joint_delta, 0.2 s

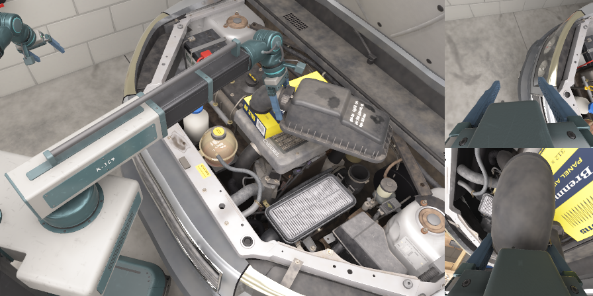R joints 33 133 122 -22 -85 -105, 573 -611 1131, -13 -36 -92, 96 -29 -2, 71. L joints 6 4 34 0 -60 28, 607 223 1146, 50 5 -86, 49 -84 24, 80. Torso joints 863. Camera -268 -589 2014, 58 12 -80, 23 -97 2

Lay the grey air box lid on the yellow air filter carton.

R477495495494534441491 L501500500501500499500
